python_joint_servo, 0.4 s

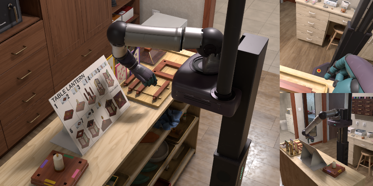R joints -21 88 -47 83 -145 -67 -17, 405 -168 984, -5 -38 -92, -99 12 0, 24, tips 15 19 124, 15 74 126, 6 43 74, -10 40 66, -21 39 60. Torso joints 977. Base. Camera -353 1294 2148, 39 -70 -60, -87 -49 0
arm.servo_j([-0.371, 1.534, -0.819, 1.445, -2.530, -1.178, -0.297])
arm.gripper.move(0.024)
arm.move_thumb(0.015, 0.019, 0.124)
arm.move_index(0.015, 0.074, 0.126)
arm.move_middle(0.006, 0.043, 0.074)
arm.move_ring(-0.010, 0.040, 0.066)
arm.move_little(-0.021, 0.039, 0.060)
torso.move(0.977)
base.move(0.000, 0.000, 0.000)

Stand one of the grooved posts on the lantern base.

arm.servo_j([-0.289, 1.710, -0.964, 1.400, -2.500, -1.038, -0.416])
arm.gripper.move(0.025)
arm.move_index(0.015, 0.074, 0.125)
arm.move_middle(0.006, 0.043, 0.073)
arm.move_ring(-0.010, 0.040, 0.065)
arm.move_little(-0.021, 0.038, 0.059)
torso.move(0.980)
